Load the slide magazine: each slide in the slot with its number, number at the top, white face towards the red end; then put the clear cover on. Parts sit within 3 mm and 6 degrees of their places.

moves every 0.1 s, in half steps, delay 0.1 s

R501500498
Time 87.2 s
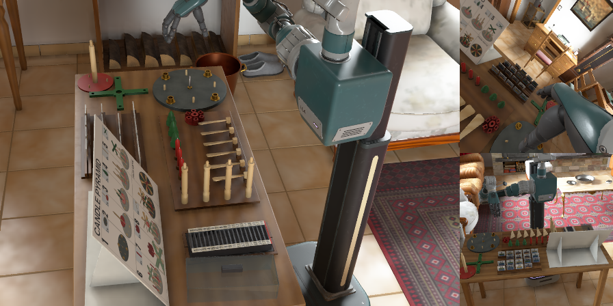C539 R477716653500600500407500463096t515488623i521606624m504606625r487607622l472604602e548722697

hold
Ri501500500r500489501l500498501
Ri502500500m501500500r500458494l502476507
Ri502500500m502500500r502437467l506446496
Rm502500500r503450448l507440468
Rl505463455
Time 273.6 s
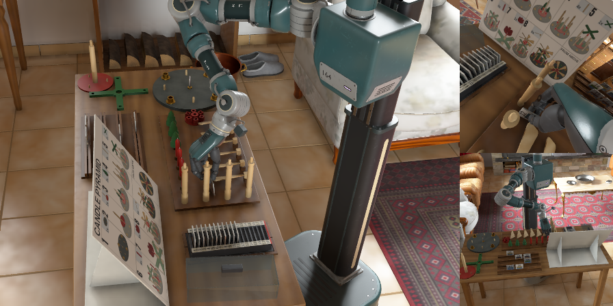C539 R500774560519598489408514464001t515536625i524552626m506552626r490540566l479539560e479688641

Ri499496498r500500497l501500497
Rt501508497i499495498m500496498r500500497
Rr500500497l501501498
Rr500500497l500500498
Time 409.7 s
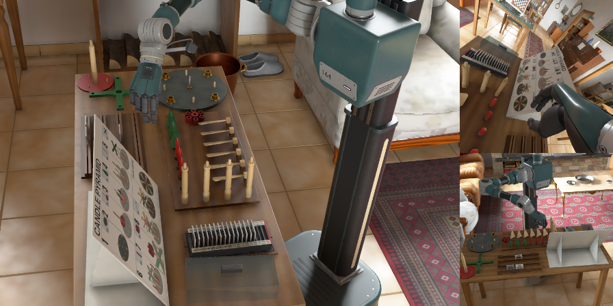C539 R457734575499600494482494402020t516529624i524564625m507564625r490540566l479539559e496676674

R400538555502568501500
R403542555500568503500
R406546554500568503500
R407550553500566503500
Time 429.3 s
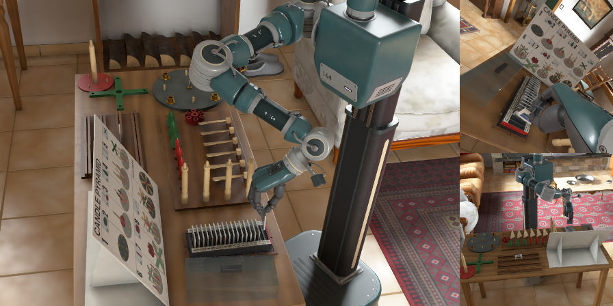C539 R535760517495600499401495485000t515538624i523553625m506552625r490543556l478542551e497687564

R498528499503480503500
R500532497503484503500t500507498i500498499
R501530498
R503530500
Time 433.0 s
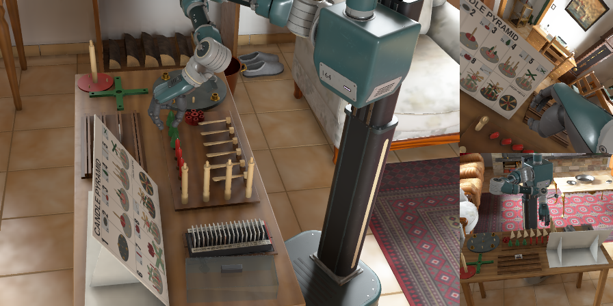C539 R469733567495600499402495480021t515529624i524565626m506564625r490540566l478539559e483669653

R428536591500502503500e553526590
R428540591500504503500
R427544588500504500500
R428554584
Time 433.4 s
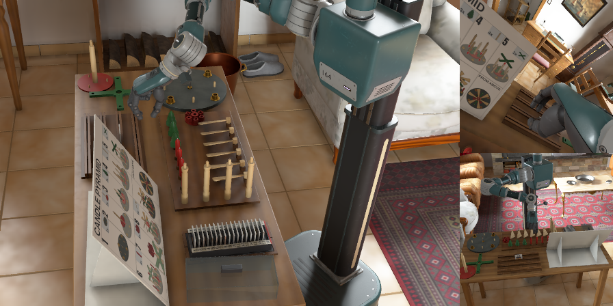C539 R453741585494600499402494482021t515529624i524565626m506564625r490540566l478539559e493675671

R431558580500502500500
R433566575
R438572566500502503500
R452570549
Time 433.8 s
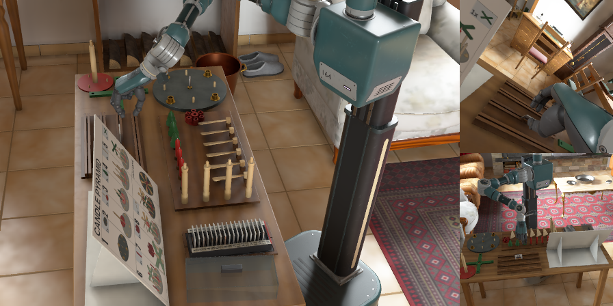C539 R438753602495600499402495483021t515529624i524565626m506564625r490540566l478539559e499678678

R469562531499502502500
R486546514
R496530505
R503516500e492498494
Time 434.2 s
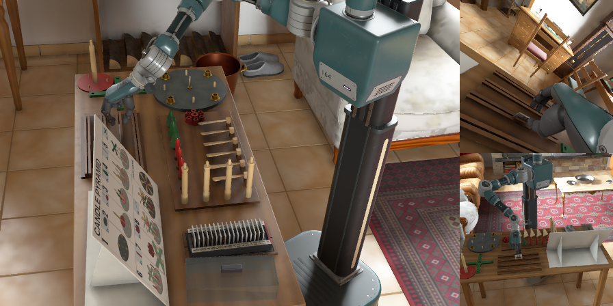C539 R430767610495600499401494484021t515529624i524565626m506564625r490540566l478539559e498680676

Re494494495
R501498498
hold
hold
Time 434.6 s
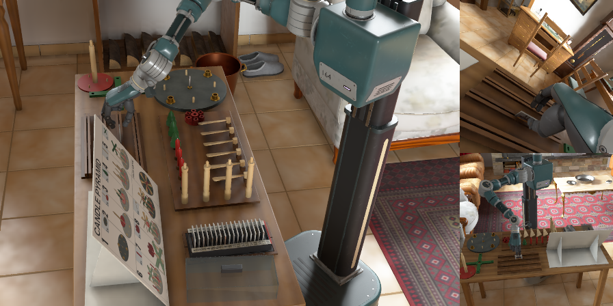C539 R429769610494600499401494485021t515529624i524565626m506564625r490540566l478539559e497680675

hold
R503510500t500505500i500493500m500495500
R502520501
R502522501t500505500i500493500m500494500
R503518500t500504500i499493500m500494500
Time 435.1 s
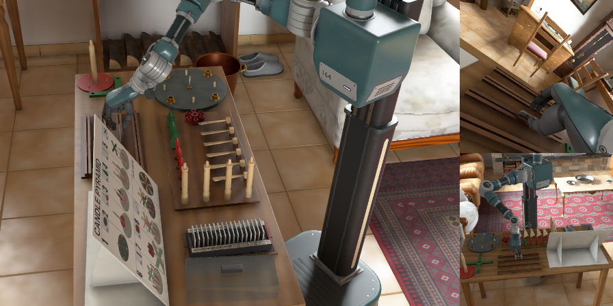C539 R429771610494600499401494485013t515533624i524560626m506561626r490540566l478539559e496680674

R503512500t500504500i500493500m500494500
R503506500t500504500i500494499m500494500
Rt500505500m500495500
Rt500502499i499497499m500499499
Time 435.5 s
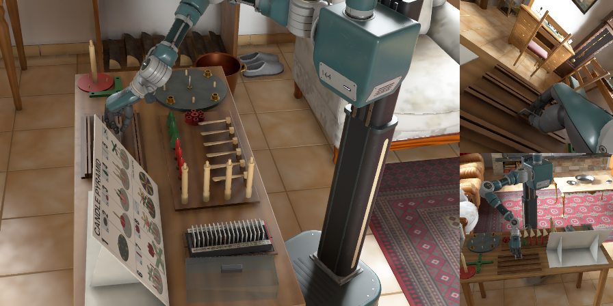C539 R429774610494600499401494485001t515537625i524552626m506554626r490540566l478539559e495681673

R503494500t501506498i499495499m500498498r500500499l501500499
R503486500t501509496i498494498m499496497r500500497l501500497
R503466500t501509497
R503444497t501509497i498494498r500500497l501500497
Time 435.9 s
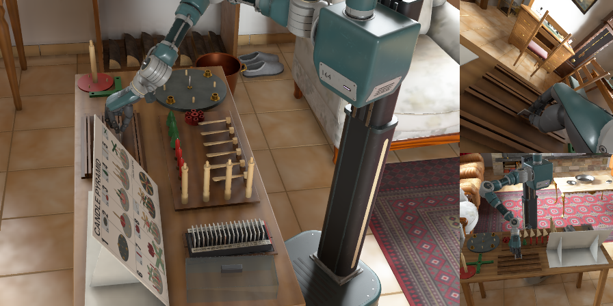C539 R429773610494600499401494485000t515538624i524551626m506553625r490540565l479539558e495681673

R506420492500496500500r500500497
R512406482500488500500l500500498
R526406456500472500500r500500497l500500498
R539414434500456500500
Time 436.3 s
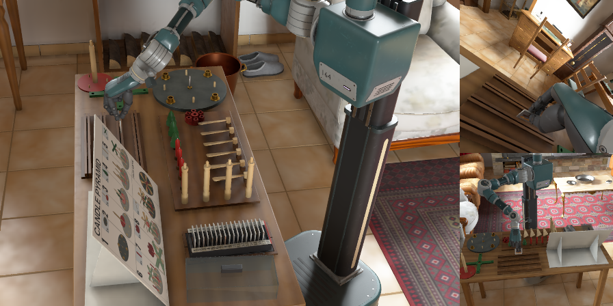C539 R430758608494600498402494481000t515538624i524550626m506553625r491540561l479539555e500679679

R551424420500444500500r499500497l500501498
R558432418500440500500
R565440419500436500500
R568444418500434500500r500501499l500501499
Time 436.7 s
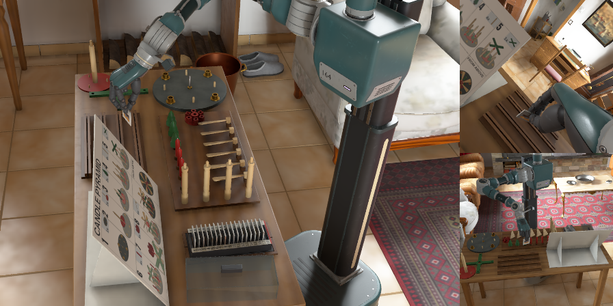C539 R440742594494600497415494447000t515538624i524550626m506553625r490540558l479540553e502677680

R573448421500434500500
R575452422498434499500
R578458427500432497500r500502499l500501499
R580462428501432498500e474474468
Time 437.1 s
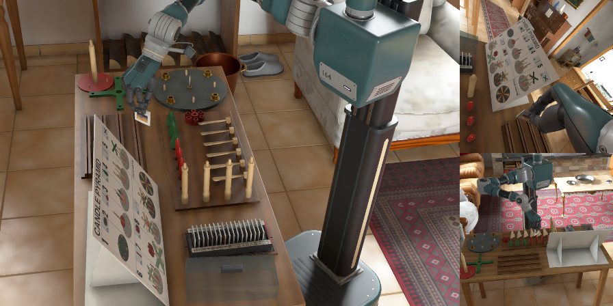C539 R454731577496600495449493414000t515538624i524550626m506553625r490541557l478541552e499676677

R583466431500434500500e469470459
R583468434500434500500
R586474436500434497500
R588478438500434497500
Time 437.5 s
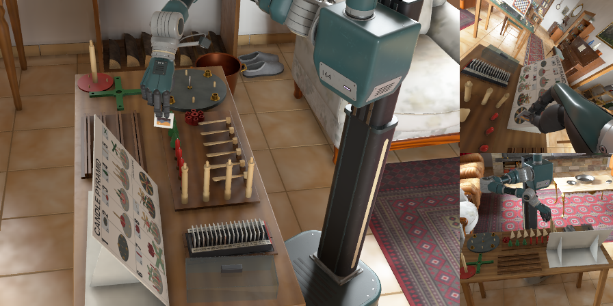C539 R471724564499600494495494400000t515538624i524550626m506553625r490542556l478542551e492670669

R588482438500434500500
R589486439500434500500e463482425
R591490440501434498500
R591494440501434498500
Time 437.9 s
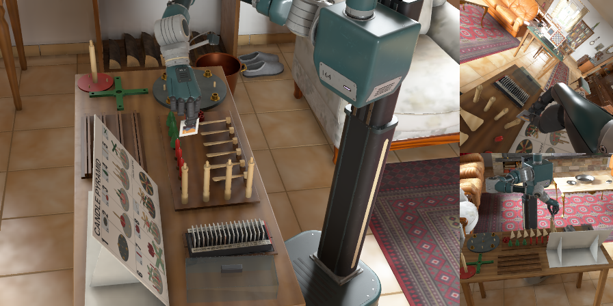C539 R489720551502600494541494409000t515538624i524550626m506553625r490542556l478542551e484667655

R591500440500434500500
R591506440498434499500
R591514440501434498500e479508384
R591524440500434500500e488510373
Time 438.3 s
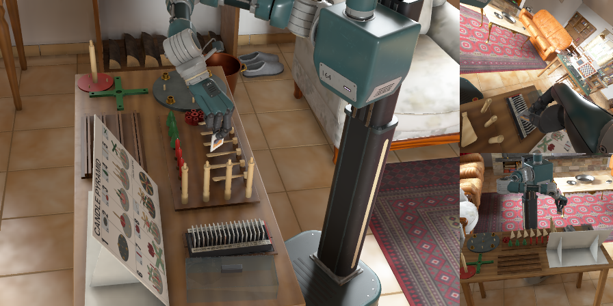C539 R507720539505600496578494438000t515538624i524550626m506553625r490542556l478542551e478667634

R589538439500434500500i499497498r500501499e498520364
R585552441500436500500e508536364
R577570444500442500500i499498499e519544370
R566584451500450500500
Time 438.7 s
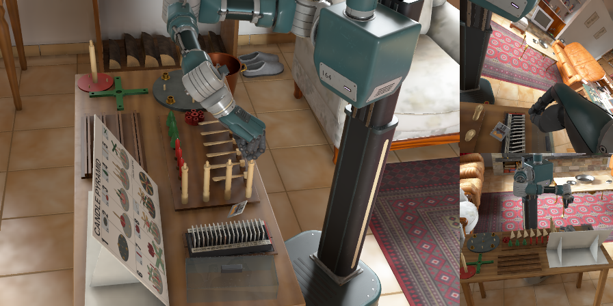C539 R525727527506600499598494481000t514541623i523547625m506550624r490543556l478542551e477671606

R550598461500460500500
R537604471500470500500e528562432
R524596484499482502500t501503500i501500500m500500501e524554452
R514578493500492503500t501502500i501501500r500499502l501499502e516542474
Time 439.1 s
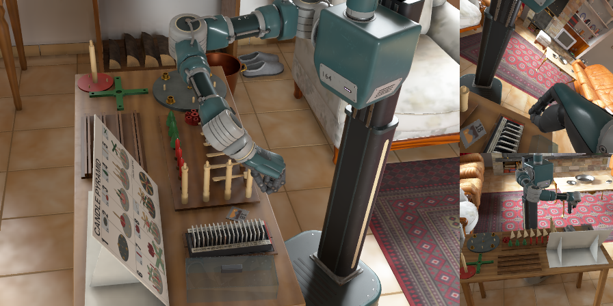C539 R536747518507600501599493512000t514540623i523547625m506550624r490543556l478542551e483683586

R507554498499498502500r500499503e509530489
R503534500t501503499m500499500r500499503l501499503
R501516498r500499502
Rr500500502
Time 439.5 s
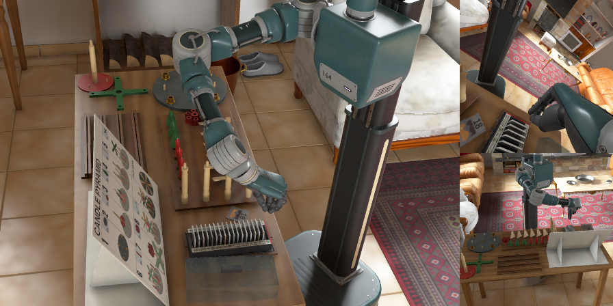C539 R538759517506600501599493516000t514540624i523547625m506550625r490542558l479541553e485689582

Rl500499501
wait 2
Rt501502499i501504501m500499499
Rt500490502i502518504m500494493r500499500
Rt500474503i500537504m499488475r500499502l500500501
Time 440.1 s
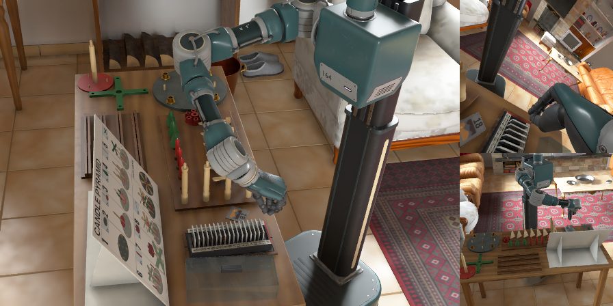C539 R538760517506600501599494515000t514539624i523547625m506550625r490542560l479540555e485690582

Rt498462502i497548501m499491460l500500502
Rt501463498i494542496m501500462l500499504
Rt502475497i493525495m501505477r500500502l501499504
Rt501485496i494513496m501504491
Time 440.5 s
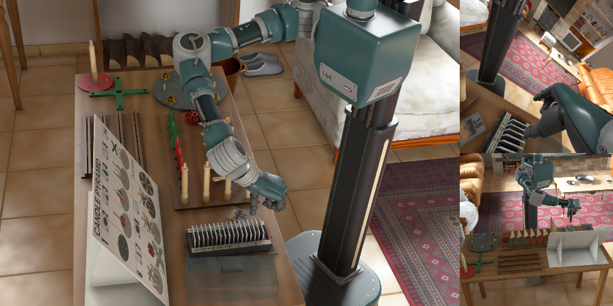C539 R538760517506600501599494515048t514503627i521593628m505539584r490541562l478539557e485690582

Rr500500502
Rt500496499r499500502
R502500501500502500500t500507501i500495501
R497494503500510500500t500514502i500489502
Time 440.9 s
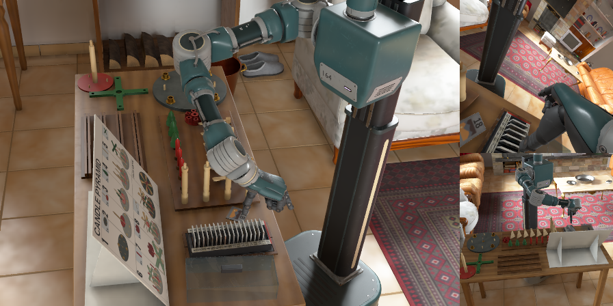C539 R538760517506600501599494515071t515488623i515606624m506543575r490541565l479539560e485690582

R495490506500522500500t500515499i500489501
R494488508500538500500t500511494i500488495
R492490509499552502500t500509489i500489490e477482553
R492492509496564502500t500503494i500494493e474472566
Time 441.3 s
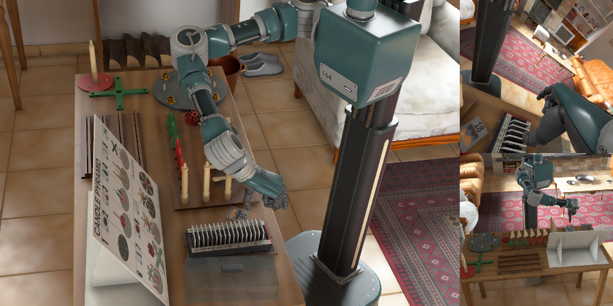C539 R536758518506600500600494500047t515505623i515591625m506543575r490541565l479539560e482689588

R492492509493570502500t500503495i500497494e476464566
R494494511493572502500t500504498i500497500m500500499l500500499
R495494509493568505500t500501497i500500499e489436538
R499494504495554503500t499500499i500500499l500501500e498424512
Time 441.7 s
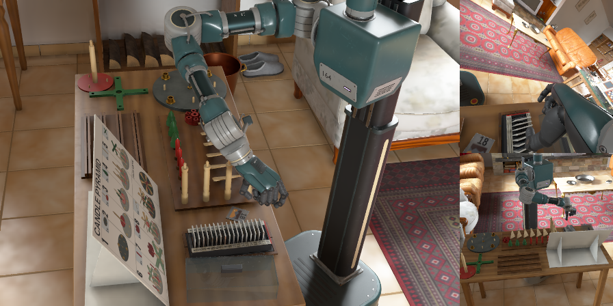C539 R534757520503600495588495454037t515511614i515583616m506543575r490541565l479539560e478681600

R500494503495540503500t500499500
R500498503496534502500e510438485
R502496507497532503500e502476504
R504498508497536503500i500500499l500499500e488546537
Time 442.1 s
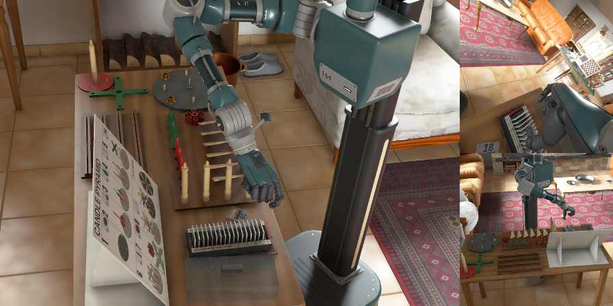C539 R533756521499600491569495428037t515511614i515583615m506543574r490541566l479540560e479666600

R501502508498546506500e481600557
R496500505496554507500
R496500505498562509500
R497498503497568510500
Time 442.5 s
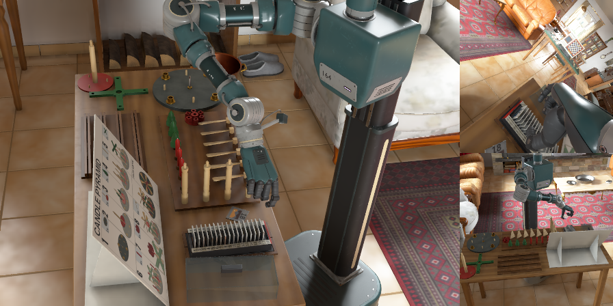C539 R532756523493599491544495410037t515511614i515582614m506543574r490541566l478539560e476680609

R498498506498572512500
R498498506500574513500e517554452
R498500506500574513500
R497500503503572513500
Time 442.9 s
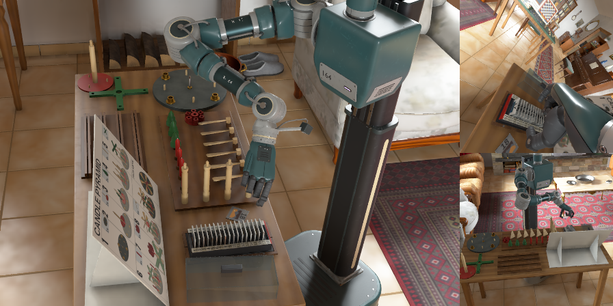C539 R531756524483598497495496400037t515511614i515583614m506543574r490541566l478539560e479695605

R498502506505572512500e533538419
R496502507508572512500
R496504507508572512500e541528422
R495504506511572509500e535494420
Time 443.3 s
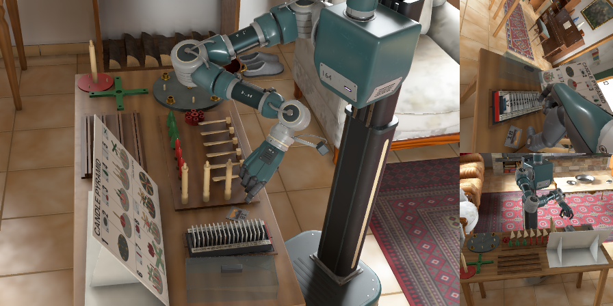C539 R529756526477597510446496416037t515511614i515583614m506543574r490541566l478539560e485704590

R493504505512572507500e530438408
R489504507514572509500e527404408
R487504510512574507500e530414423
R487508513513574503500e526438446
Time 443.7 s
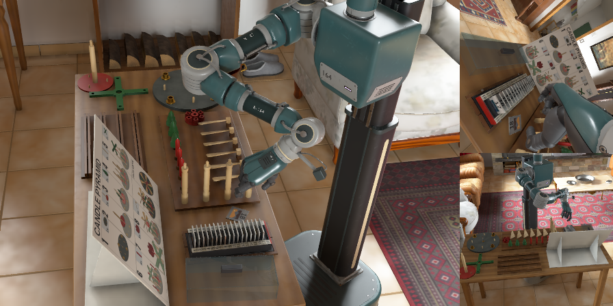C539 R527757528482595527412497453037t515511614i515583614m506543574r490541566l478539560e491695573

R482518519514570501500e521462465
R477530525513562500500e511466480
R476552532507540501500e507476488
R479566535e501500498
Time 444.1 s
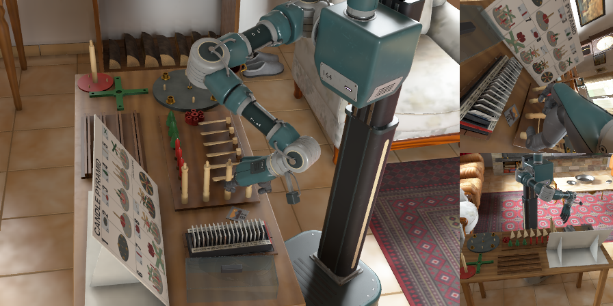C539 R524761532498591541400497501037t515511614i515583614m506543574r490541566l478539560e495686565

R487566531e498522506
R494558523e496528507
R498540512
R501526506
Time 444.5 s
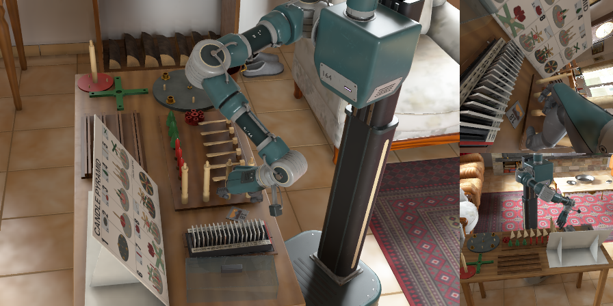C539 R520774539501591542400497508037t515511614i515583614m506543574r490541566l478539560e495688566

R502512501
hold
hold
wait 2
R503506500t500499501i500501502
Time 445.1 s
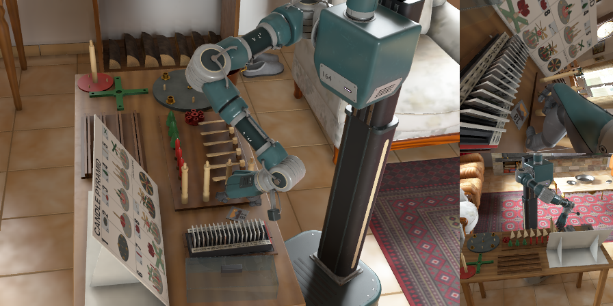C539 R520778539501591542400497507037t515511614i515583614m506543574r490541566l478539560e495690566

R503514500
R503522500t500499501
R503524503
R503526503
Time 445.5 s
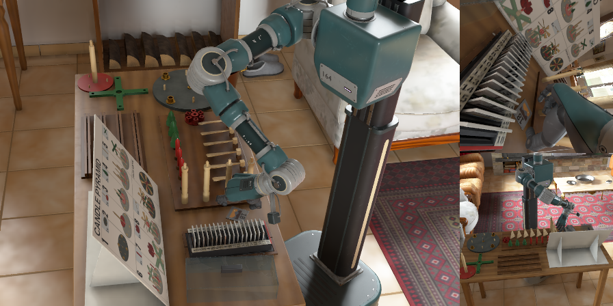C539 R520781539501591542400497507038t515510615i515584616m506543574r490541566l478539560e496692565

R502524501
R503520500
R503512500
R503506500
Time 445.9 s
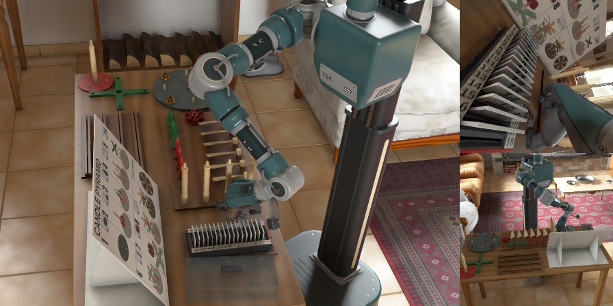C539 R520786539501591542400497508039t515510615i515584616m506543574r490541566l478539560e497695565

hold
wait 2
R502502501t500502499i500498500
R502506501t500506499i500495499m500500498r500500498l501501498
R503508500t500501500i500499500m500501500r500499500l501500500
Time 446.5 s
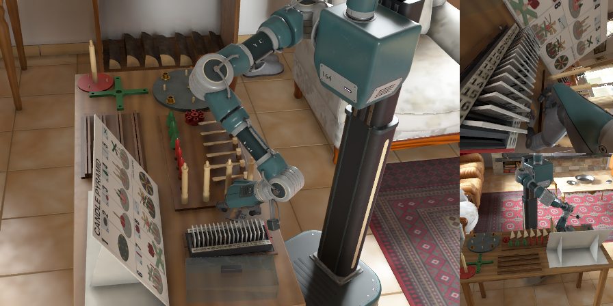C539 R521786539501591542400497507038t515510615i515583616m506543574r490541566l478539560e497696565

R503510500t500503500i500497500m500500499r500500499l501500499
R503510500t500504499i500496499m500500497r500500497l501500497
R502512501l501500497
Rt502497499i500504498m500500502r500500502l500500502
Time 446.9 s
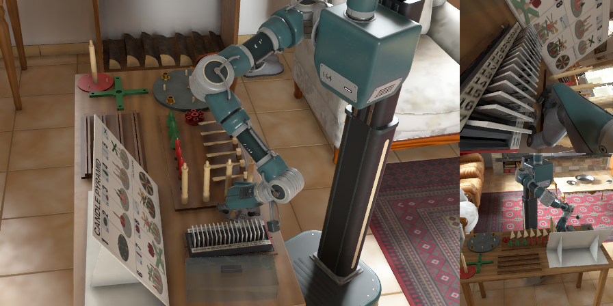C539 R521788539501591542400498507032t513514613i515579615m506543572r490540564l479539558e498697565

Rt503495500r500500502l500500502
Ri500506499r500500502l500500502
Rt504496501i500504500r500500502l500500501
Rt504496502i500502500
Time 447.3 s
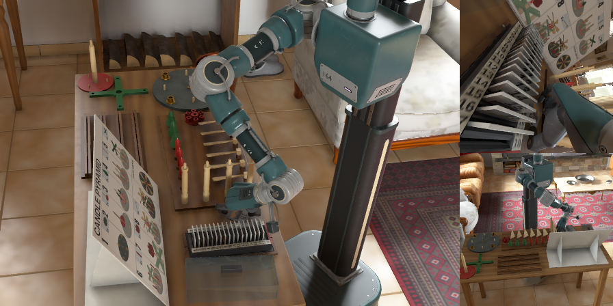C539 R520788539501591542400498508035t512512611i515582613m506543574r490540565l479539559e498698565

Ri500499500r500500501
Rt504501498i500495496
Rt503503500i500495500
R503506503t502506499i500494500m500500497r500500497l501501498
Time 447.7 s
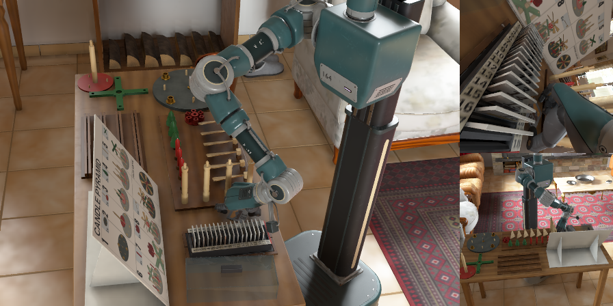C539 R520789539501591542400498507035t513512610i515581611m506543574r490540566l478539560e498698565

R502504501t502506499i500495500
Rm500500497r500500497l501501497
Rm500500497r500500497
Ri500499499m500500497l500500498
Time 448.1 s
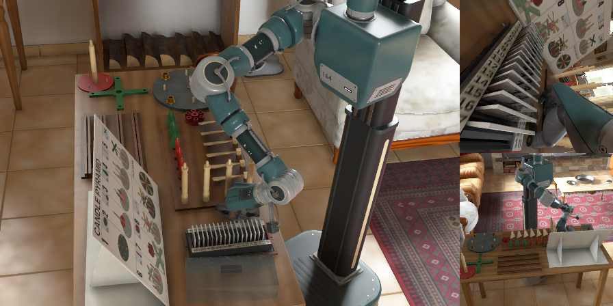C539 R520789539501591542400497508028t514517609i515577611m506543571r490540563l479540557e498698565

Rm500500497r500500497l500500498
Rm500500497l500500498
Rr500501497l500501498
Rm500501498l500501498
hold
Rr500501499
